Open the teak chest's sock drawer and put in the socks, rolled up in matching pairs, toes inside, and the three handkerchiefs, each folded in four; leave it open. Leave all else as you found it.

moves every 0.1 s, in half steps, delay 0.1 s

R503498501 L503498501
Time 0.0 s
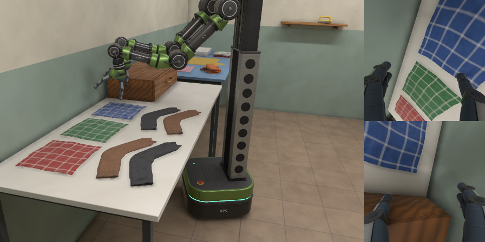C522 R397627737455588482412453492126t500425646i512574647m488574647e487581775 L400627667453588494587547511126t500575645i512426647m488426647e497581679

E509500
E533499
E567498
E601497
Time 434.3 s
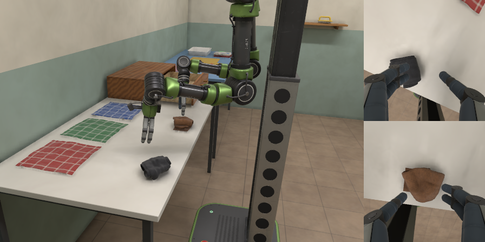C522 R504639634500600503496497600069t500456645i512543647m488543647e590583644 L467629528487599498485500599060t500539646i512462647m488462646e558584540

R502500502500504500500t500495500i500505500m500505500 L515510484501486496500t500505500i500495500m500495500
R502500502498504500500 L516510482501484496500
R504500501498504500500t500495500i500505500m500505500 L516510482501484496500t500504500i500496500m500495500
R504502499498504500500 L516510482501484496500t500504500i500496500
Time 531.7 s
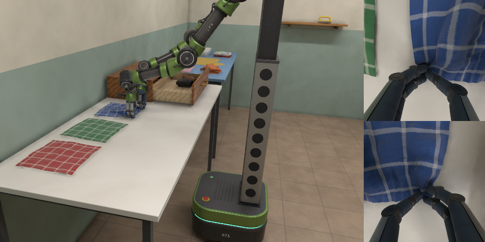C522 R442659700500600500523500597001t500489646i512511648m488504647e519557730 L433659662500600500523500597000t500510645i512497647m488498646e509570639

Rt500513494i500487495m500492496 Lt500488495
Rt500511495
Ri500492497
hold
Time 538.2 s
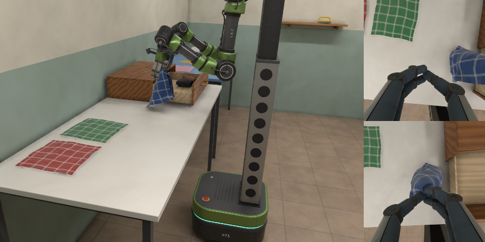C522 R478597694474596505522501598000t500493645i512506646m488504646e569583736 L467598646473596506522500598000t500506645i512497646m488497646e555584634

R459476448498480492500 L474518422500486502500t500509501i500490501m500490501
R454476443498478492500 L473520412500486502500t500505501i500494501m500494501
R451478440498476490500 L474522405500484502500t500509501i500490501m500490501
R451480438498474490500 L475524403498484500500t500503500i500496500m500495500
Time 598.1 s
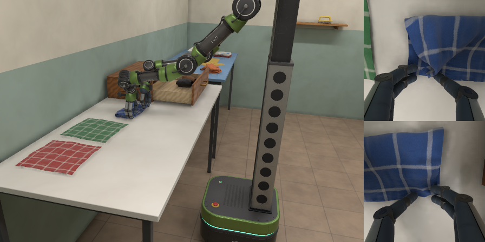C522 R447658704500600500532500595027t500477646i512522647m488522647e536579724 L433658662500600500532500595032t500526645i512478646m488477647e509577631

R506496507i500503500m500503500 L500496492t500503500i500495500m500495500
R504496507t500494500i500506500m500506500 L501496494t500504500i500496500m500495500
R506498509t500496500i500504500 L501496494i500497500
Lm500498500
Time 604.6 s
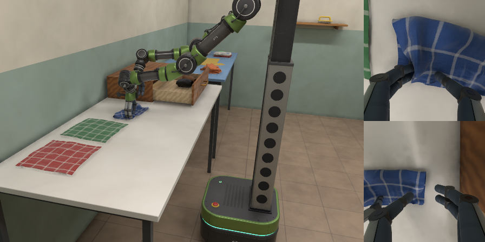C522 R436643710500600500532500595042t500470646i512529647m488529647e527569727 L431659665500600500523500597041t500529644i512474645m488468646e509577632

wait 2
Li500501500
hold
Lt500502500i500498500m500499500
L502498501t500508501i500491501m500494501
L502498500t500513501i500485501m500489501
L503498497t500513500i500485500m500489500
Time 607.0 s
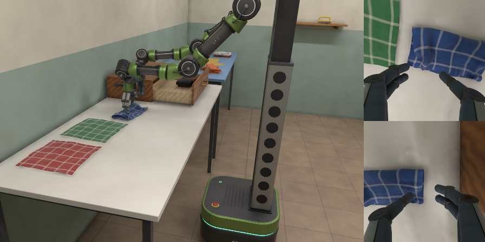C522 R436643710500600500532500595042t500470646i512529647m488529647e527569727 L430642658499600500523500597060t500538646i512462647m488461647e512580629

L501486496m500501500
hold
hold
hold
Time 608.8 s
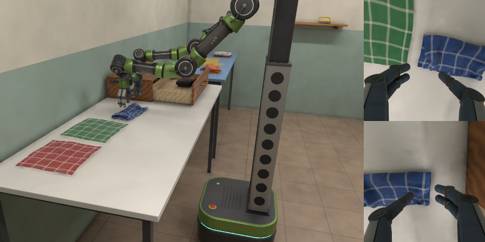C522 R430642704500600500532501595042t500470646i512529647m488529647e520569720 L424637651499600500523500597057t500537646i512464647m488463647e505579621

B514525501
hold
hold
hold
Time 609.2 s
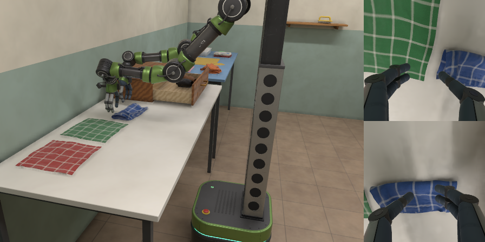C522 R419644691501600501531499595042t500470646i512529647m488529647e511570710 L412639638500600501523499597057t500537646i512464647m488463647e497580611

hold
hold
hold
hold
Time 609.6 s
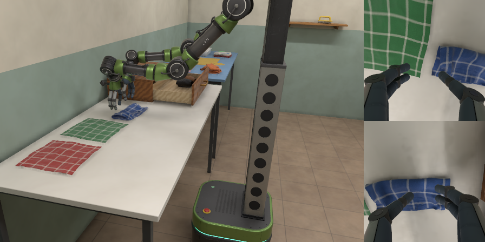C522 R422643695500600500532500595042t500470646i512529647m488529647e512569711 L415637642499600500523500597057t500537646i512464647m488463647e497580612

hold
hold
hold
hold
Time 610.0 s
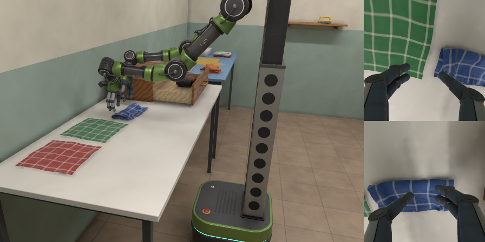C522 R420643693500600500532500595042t500470646i512529647m488529647e512569711 L414638640500600500523500597057t500537646i512464647m488463647e497580612

hold
hold
R506498492
R511498487t500499500i500501500m500501500
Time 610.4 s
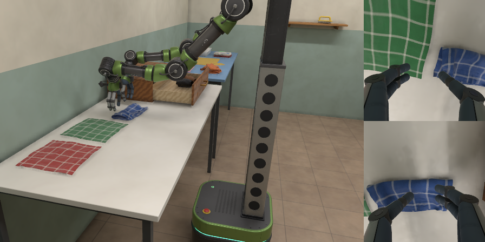C522 R421643694500600500532500595042t500470646i512529647m488529647e512569711 L414638640500600500523500597057t500537646i512464647m488463647e497580612

R519500477500502500500
R522502470t500498500i500502500m500502500
R526506461500504500500t500498500
R527510459500504500500t500497500i500503500m500503500
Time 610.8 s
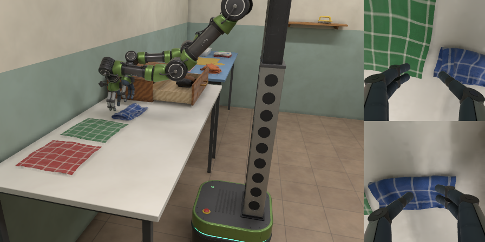C522 R423643690500600500532500595044t500469646i512530647m488530647e514572709 L414638640500600500523500597057t500537646i512464647m488463647e497580612

R529514456500506500500
R529518458t500498500
R527522465500504500500
R524526470
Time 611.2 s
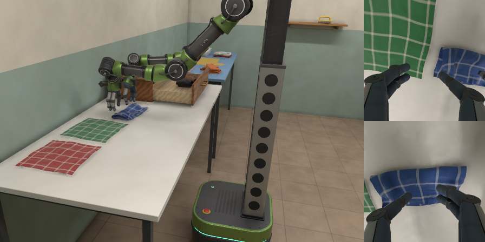C522 R427645683500600500535500594049t500467646i512532647m488532647e518576706 L414638640500600500523500597057t500537646i512464647m488463647e497580612

R518524479
R513520487
R509514494
hold
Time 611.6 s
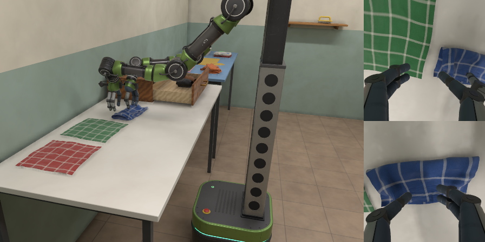C522 R430650679500600500536500593049t500466646i512532647m488533647e521578705 L414638640500600500523500597057t500537646i512464647m488463647e497580612

hold
hold
hold
R500502500
R496506501
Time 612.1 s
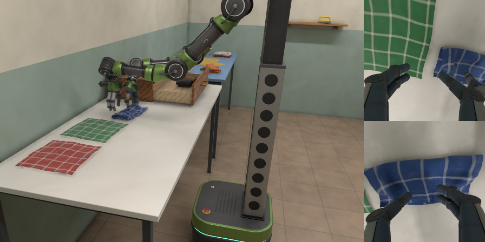C522 R430651679500600500536500593049t500466646i512532647m488533647e521578704 L414638640500600500523500597057t500537646i512464647m488463647e497580612

R492512500
R490518500
R492522500
R496526501
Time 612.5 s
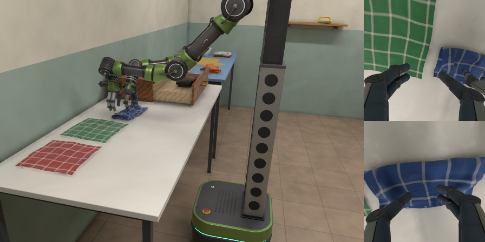C522 R428653679500600500536500593049t500466646i512532647m488533647e518576704 L414638640500600500523500597057t500537646i512464647m488463647e497580612

R500522502
R502516501
R504508501
R502502501
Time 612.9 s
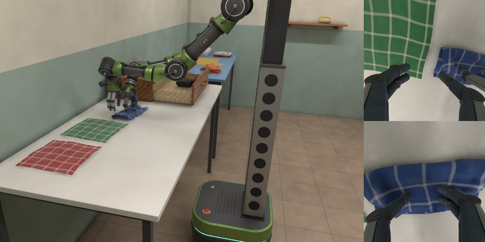C522 R428657679500600500536500593049t500466646i512532647m488533647e516573704 L414638640500600500523500597057t500537646i512464647m488463647e497580612

hold
hold
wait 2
R504500501
R504502501
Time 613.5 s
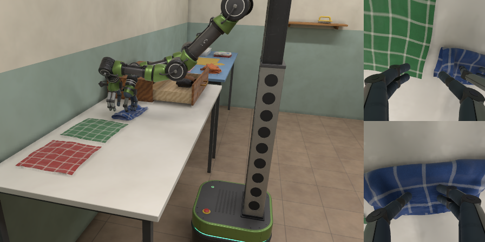C522 R427658679500600500536500593049t500466646i512532647m488533647e515573704 L414638640500600500523500597057t500537646i512464647m488463647e497580612

R504504501
R504504501
R504504501
R504504501t500504500i500495500m500496500
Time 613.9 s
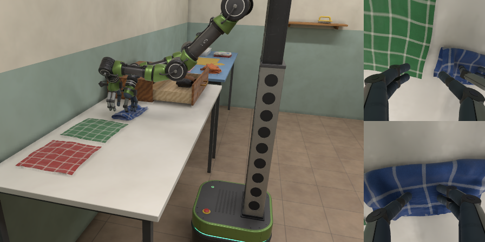C522 R428659679500600500536500593049t500466646i512532647m488533647e515572704 L414638640500600500523500597057t500537646i512464647m488463647e497580612

R504504501t500505500m500495500
Rt500505500m500495500
Rt500505500i500494500m500495500
Rt500505500i500494500m500495500
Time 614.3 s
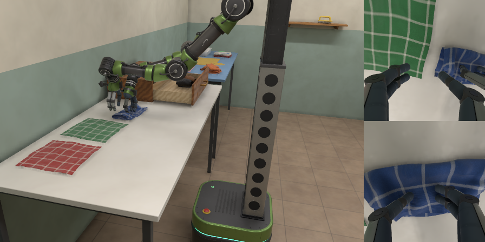C522 R427659679500600500536500593042t500470646i512529647m488529647e514571704 L414638640500600500523500597057t500537646i512464647m488463647e497580612

Rt500505500m500495500
Rt500505500i500495500m500495500
R506502501t500505500i500495500m500495500
Rt500505500i500495500m500495500
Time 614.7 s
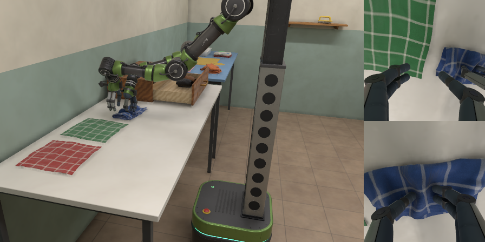C522 R427659679500600500536500593031t500475645i512523647m488524647e514571704 L414638640500600500523500597057t500537646i512464647m488463647e497580612

Rt500505500i500495500m500495500
Rt500505500i500495500m500495500
R507504502t500505500i500495500m500495500
Rt500505500i500495500m500495500
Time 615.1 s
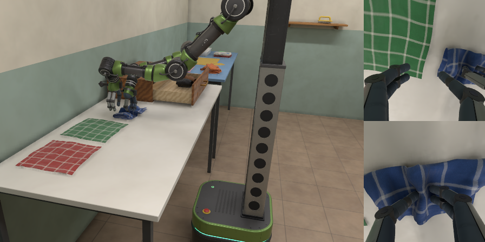C522 R427659679500600500536500593020t500481645i512518647m488518647e514571704 L414638640500600500523500597057t500537646i512464647m488463647e497580612

Rt500505500i500495500m500495500
Rt500505500i500495500m500495500
R506502501t500504500i500495500m500495500
Rt500504500i500495500m500495500
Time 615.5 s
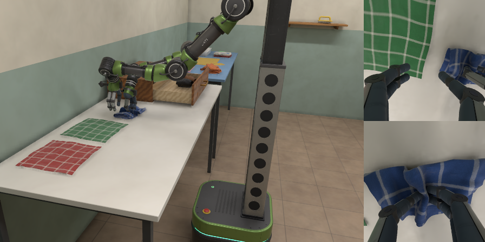C522 R427659679500600500536500593009t500487645i512512646m488513646e514571704 L414638640500600500523500597057t500537646i512464647m488463647e497580612

Rt500504500i500495500m500495500
R506504501t500504500i500495500m500495500
Rt500504500i500495500m500495500
Rt500502500i500495500m500495500
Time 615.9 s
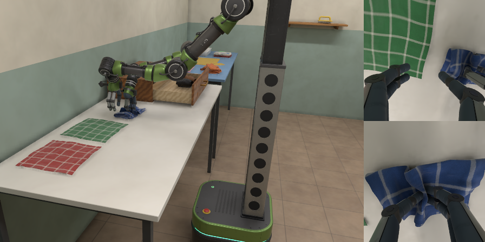C522 R427659679500600500536500593001t500490646i512508647m488508647e514572704 L414638640500600500523500597057t500537646i512464647m488463647e497580612

R507504502t500500499i500494500m500494500
Rt500500499i500493499m500493499
R507504502t500504498i500497498m500497498
R506504501t500509497i500495497m500495497
R506502501t500514495i500493496m500493496
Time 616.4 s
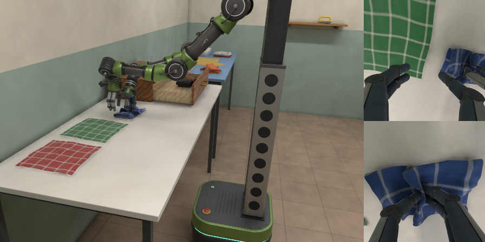C522 R427659679500600500536500593000t500488646i512505647m488505647e514571704 L414638640500600500523500597057t500537646i512464647m488463647e497580612

Rt500514495i500491496m500491496
hold
R507504502
hold
hold
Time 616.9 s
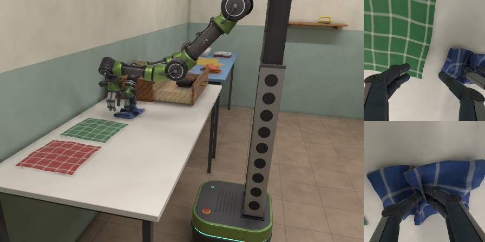C522 R427659678500600500536500593000t500490646i512505647m488506647e514572704 L414638640500600500523500597057t500537646i512464647m488463647e497580612

hold
hold
hold
hold
hold
R507502502
hold
R507504502
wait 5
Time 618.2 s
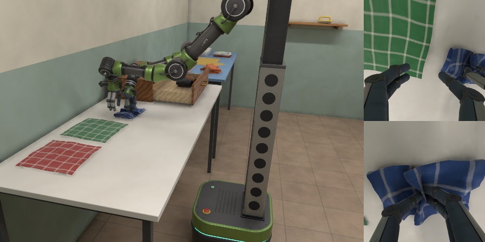C522 R427659679500600500536500593000t500490646i512505647m488506647e514572704 L414638640500600500523500597057t500537646i512464647m488463647e497580612

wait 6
R507496502
R507488502
R507476502
R506462501
R506452501
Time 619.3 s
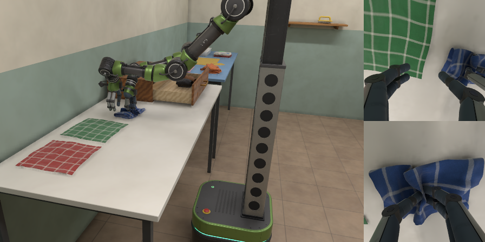C522 R428658679500600500536500593000t500490646i512505647m488506647e516573704 L414638640500600500523500597057t500537646i512464647m488463647e497580612

R510448500
R510444500
R511444502
R511444502
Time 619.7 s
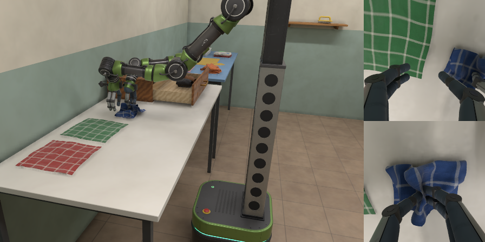C522 R429650679500600500536500593000t500490646i512505647m488506647e520577704 L414638640500600500523500597057t500537646i512464647m488463647e497580612

R511446502500502500500
R515446501500506500500
R515446503500508500500
R519448504500510500500
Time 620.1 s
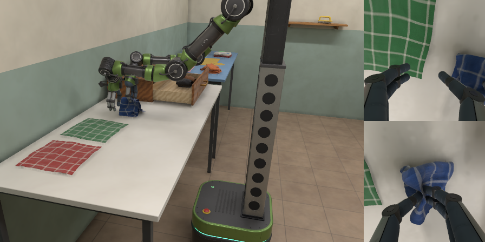C522 R430641679500600500537500593000t500490646i512505647m488506647e523580705 L414638640500600500523500597057t500537646i512464647m488463647e497580612

R522450505500512500500
R524450507500514500500
R527452508500512500500
R529452509500512500500
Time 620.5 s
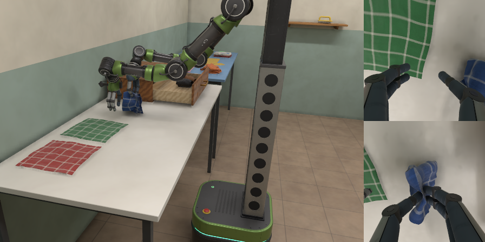C522 R433632679500600500543500590000t500490646i512505647m488506647e527583705 L414638640500600500523500597057t500537646i512464647m488463647e497580612

R531454511500512500500
R531454511500512500500
R534456512500512498500
R531460511500510498500
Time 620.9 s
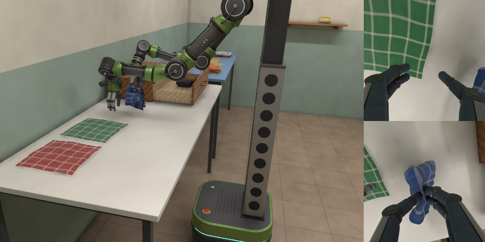C522 R438624681499600500549500587000t500490646i512505647m488506647e531586705 L414638640500600500523500597057t500537646i512464647m488463647e497580612

R531464511500510498500
R527472508500508500500
R522478507
hold
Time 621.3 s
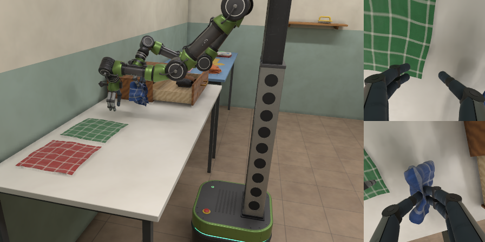C522 R442618683500600500554500584000t500490646i512505647m488506647e534588706 L414638640500600500523500597057t500537646i512464647m488463647e497580612

hold
hold
hold
hold
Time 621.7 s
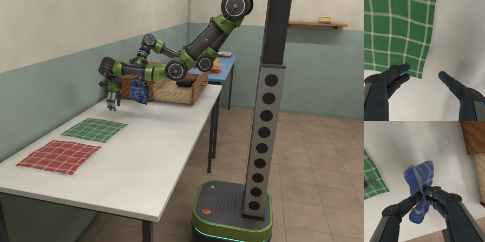C522 R444617683500600500555500584000t500490646i512505647m488506647e535589706 L414638640500600500523500597057t500537646i512464647m488463647e497580612

hold
hold
R502498501500502500500
hold
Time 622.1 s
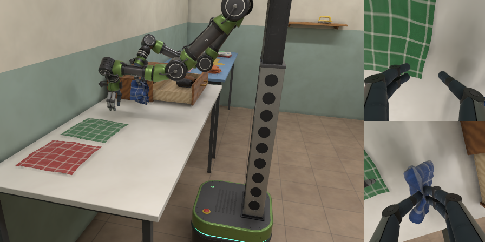C522 R444617683500600500555500584000t500490646i512505647m488506647e535589706 L414638640500600500523500597057t500537646i512464647m488463647e497580612

hold
hold
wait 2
R514494505500502500500
R523488511500508500500
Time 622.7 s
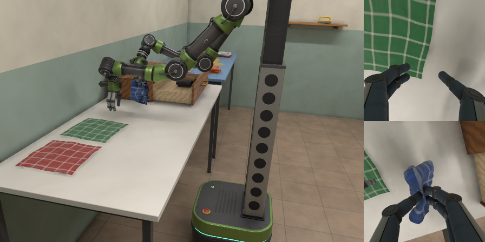C522 R444617683500600500556500583000t500490646i512505647m488506647e535589706 L414638640500600500523500597057t500537646i512464647m488463647e497580612

R540480521499514502500
R550472529499520502500
R563468538497524503500
R567466548497528503500
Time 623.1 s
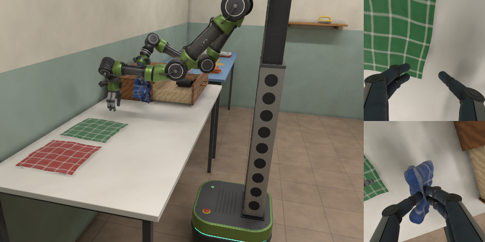C522 R449614686499600499561501579000t500490646i512505647m488506647e540591707 L414638640500600500523500597057t500537646i512464647m488463647e497580612

R570468553497530503500
R569470557497530503500
R566474562497532503500
R563480567499532502500
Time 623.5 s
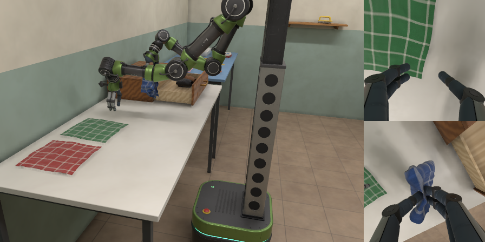C522 R460609694497600497573504568000t500490646i512505647m488506647e550596710 L414638640500600500523500597057t500537646i512464647m488463647e497580612

R559484572499534502500
R557486575499534502500
R554488578499536504500
R552490578499536504500
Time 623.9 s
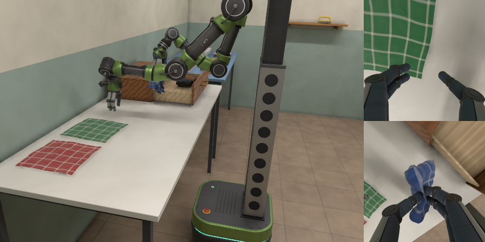C522 R469606706494600497585506553000t500490646i512505647m488506647e560599713 L414638640500600500523500597057t500537646i512464647m488463647e497579612

R548490579499536504500
R544492582499534504500
R537496584499534504500
R529498588499534504500
